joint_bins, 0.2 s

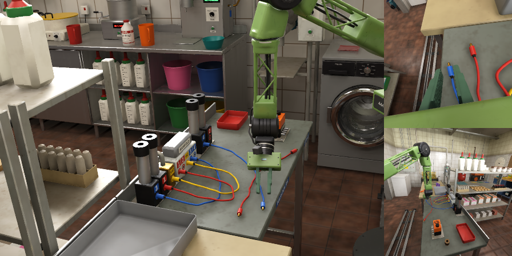R joints -5 56 123 -64 -45 1, 772 209 46, 27 65 -71, 92 -38 0, 24. Torso joints 768. Base. Camera 1205 1421 845, -16 -91 -39, -98 20 -7

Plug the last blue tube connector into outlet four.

127 136 123 130 127 124 59 128 128 128 128
